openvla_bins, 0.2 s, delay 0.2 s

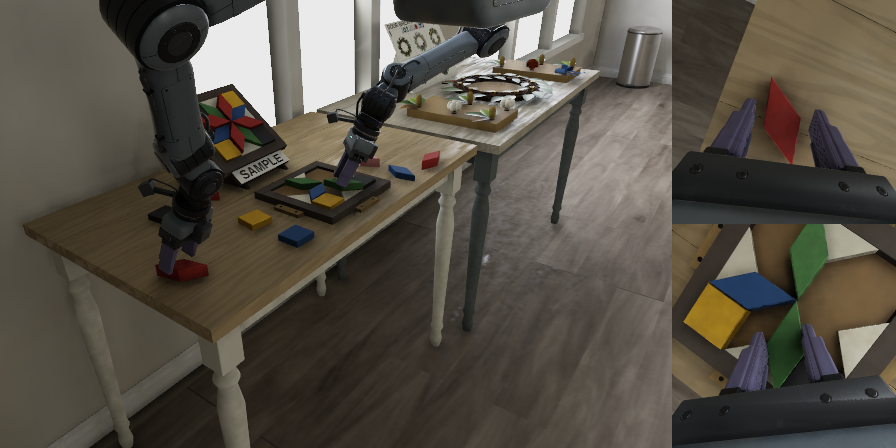R 14 -119 1376, -43 82 38, -14 -47 87, 39. L -313 66 1065, -35 73 59, 41 -44 79, 60. Base. Camera 603, -2 -88 -48

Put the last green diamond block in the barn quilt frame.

128 131 130 128 128 128 79 128 129 129 128 128 128 163 128 128 128
